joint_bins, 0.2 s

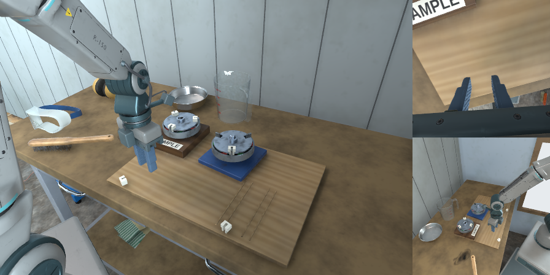R joints -35 10 -3 130 0 41 25, 358 190 928, -1 -1 -100, 13 -99 1, 31. Torso joints 474. Camera 157 -335 1371, 49 66 -57, 78 -63 -6

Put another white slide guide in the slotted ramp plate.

112 124 133 140 127 118 172 73 128
